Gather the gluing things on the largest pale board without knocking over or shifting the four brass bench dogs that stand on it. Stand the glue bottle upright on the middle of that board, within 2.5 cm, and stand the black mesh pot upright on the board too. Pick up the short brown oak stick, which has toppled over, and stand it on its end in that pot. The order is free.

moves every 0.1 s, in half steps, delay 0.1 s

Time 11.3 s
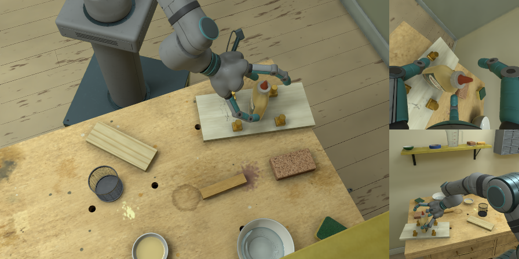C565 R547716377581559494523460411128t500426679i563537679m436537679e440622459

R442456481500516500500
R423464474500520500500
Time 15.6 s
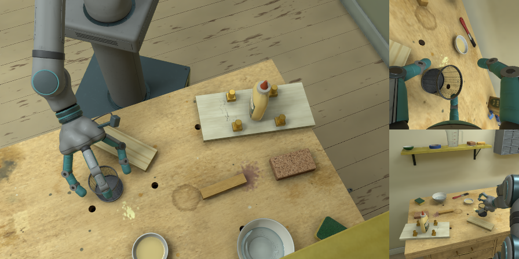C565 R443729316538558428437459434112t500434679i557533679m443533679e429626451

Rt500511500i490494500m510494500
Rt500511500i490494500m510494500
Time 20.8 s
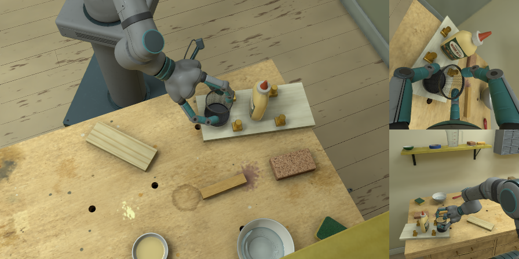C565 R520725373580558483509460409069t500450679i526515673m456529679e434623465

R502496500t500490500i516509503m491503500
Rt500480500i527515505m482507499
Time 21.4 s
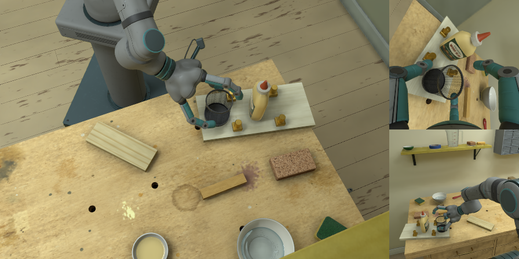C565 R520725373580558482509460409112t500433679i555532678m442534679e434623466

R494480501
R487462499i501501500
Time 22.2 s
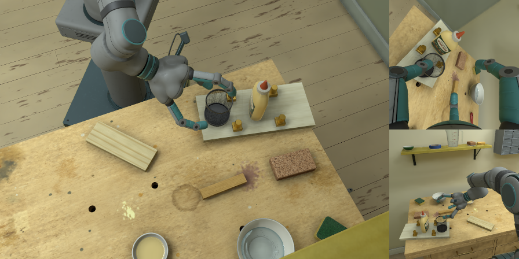C565 R510705359581558490519459411113t500433679i557533679m442533679e434620460

R478510411498484499500
R481520414496486499500
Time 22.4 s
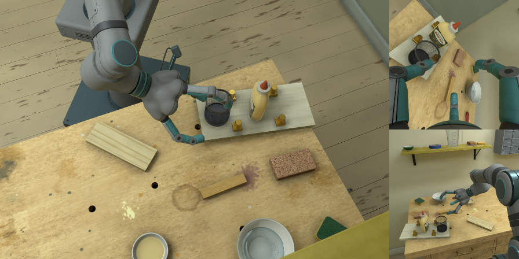C565 R507706349582557495524459412113t500433679i557533679m442533679e436622448

R484526419496488499500
R487530421498490499500
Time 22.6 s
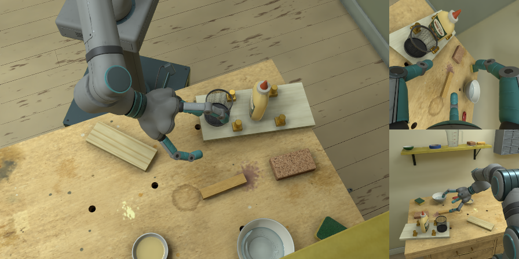C565 R505709340582557499529457414113t500433679i557533679m442533679e437626438

R488534425498490500500
R490538426496490501500
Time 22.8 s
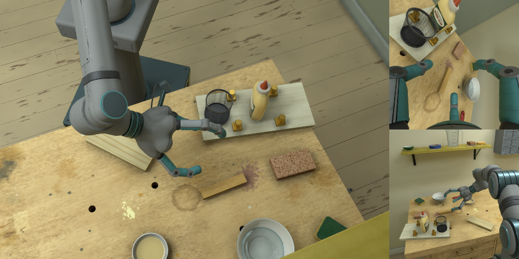C565 R504713332582558503533457416113t500433679i557533679m442533679e438631427

R493540430496492499500
R493540438498492499500
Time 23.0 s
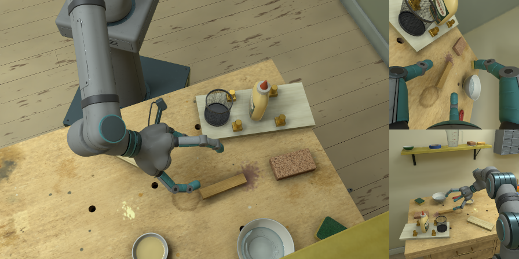C565 R503717324582558505536456418113t500433679i557533679m442533679e439637418

R495538446498494499500
R498534457498496499500
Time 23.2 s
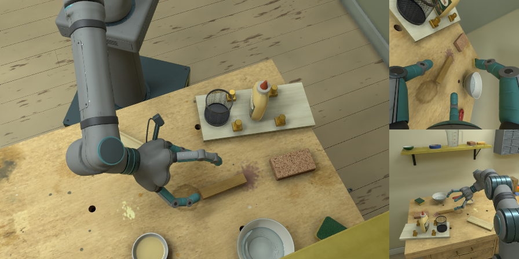C565 R502722318582557508539456419113t500433679i557533679m442533679e440643411

R501528471498498500500
R501516485
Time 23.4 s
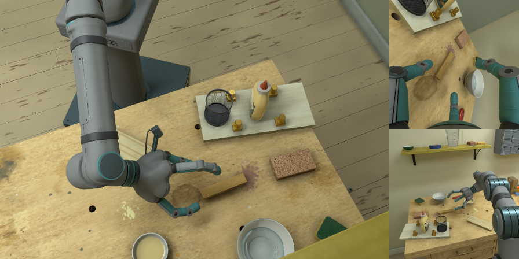C565 R502725314581557509540455420113t500433679i557533679m442533679e440647407

R501504496
hold
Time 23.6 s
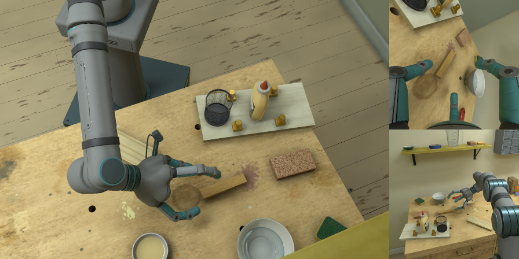C565 R502726314581558508540455420113t500433679i557533679m442533679e440648407

R500500500500500500500
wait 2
R506508500t500506500i495497500m505497500
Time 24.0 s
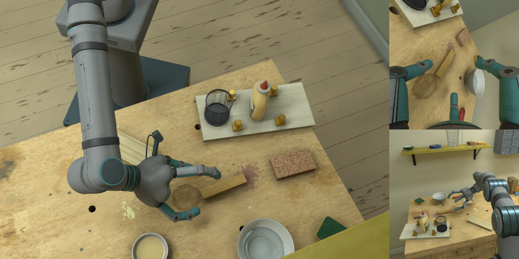C565 R502726314581557508540455420113t500433679i557533679m442533679e440648407

R513518501t500512500i490494500m510494500
R513522503t500512500i490494500m510494500
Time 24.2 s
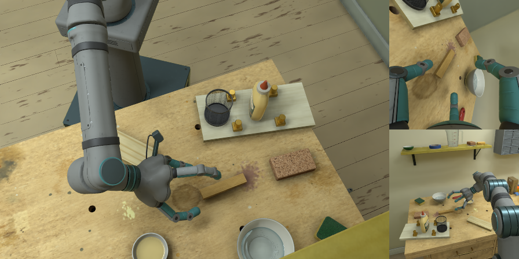C565 R503727314581558508540455420108t500437679i555532679m445532679e441649406

R511522501t500512500i490494500m511494500
R511522501t500512500i490494500m511494500
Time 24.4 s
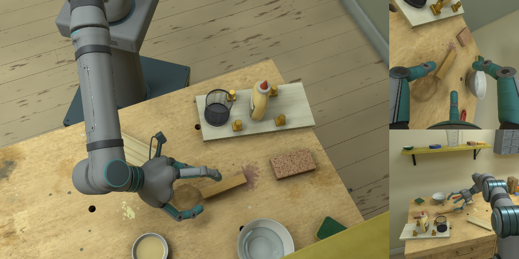C565 R505730314581558508540455420088t500447679i547527679m453527679e441650406

R513522501t500512500i490494500m511494500
R513520501t500512500i490494500m511494500
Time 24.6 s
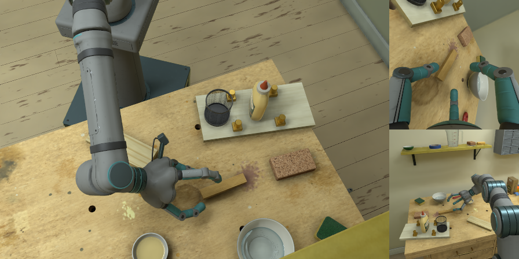C565 R506732314581558508540455420076t500453679i542524679m458524679e442651405

R511522501t500510500i490494500m510494500
R509522502t500506498i492495497m509495497
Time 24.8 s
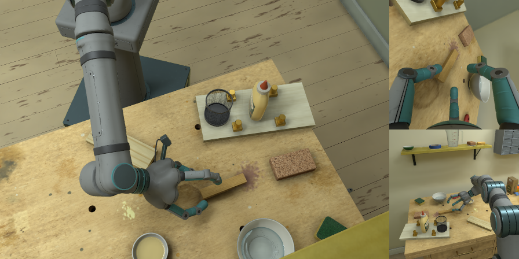C565 R507735314581557508540455420062t500461679i536521679m464521679e442652405

R509524502t500503500i497498500m504498500
R508524500t500506498i493496497m508495497
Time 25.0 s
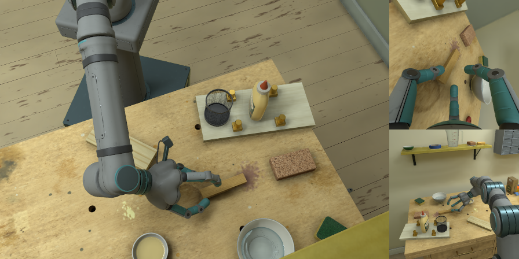C565 R508737315581557508540455420051t500465678i531518678m470517678e443653404

R506524500t500514495i483491493m517490492
R504522501t500502499i497498499m504498498
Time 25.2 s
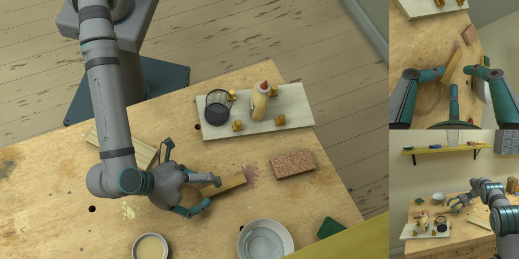C565 R509740314581557508540455420044t500468677i528516677m473515677e443654404

R504520501t500494502i505503503m493504503
R502512500t500491504
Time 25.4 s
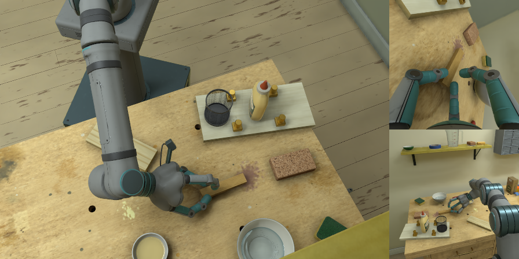C565 R510742315581557508540455420031t500472676i522513675m482512673e444655403

Rt500496502m490504504
Ri502501501m497501501
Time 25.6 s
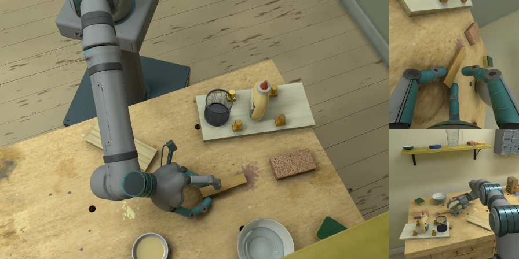C565 R510744315581557508540455420047t500466678i529517678m472517678e444656403

hold
Rt500505500i496498500m505497500
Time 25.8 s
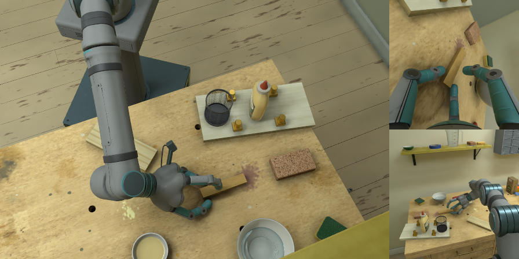C565 R510744315581557508540455420049t500466679i529517678m470517679e444656403

R498502500t500512500i490494500m510494500
Rt500512500m510494500
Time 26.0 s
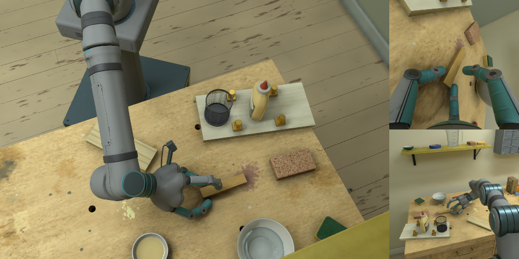C565 R510744315581557508540455420040t500471679i526515679m474515679e444656403

R498504500t500512500i490494500m511494500
R498504499t500501498i498499498m504498497
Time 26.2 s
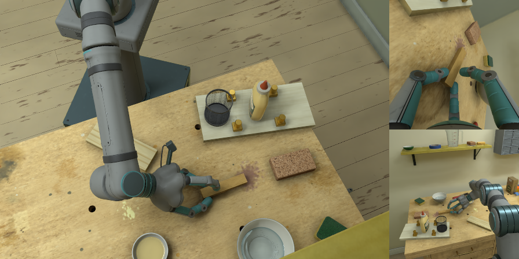C565 R510744315581557508540455420029t500476680i520511679m478514680e444656403

Rt500506495i493496494m510492492
Rt500511492i488493491m516487488
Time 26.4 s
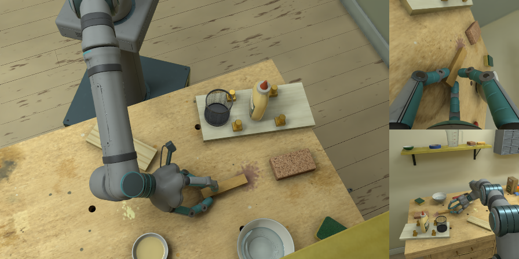C565 R509744314581557508540455420026t500476678i517510676m480514678e443656403

Rt500513493i488493492
Rt500514494m513487492
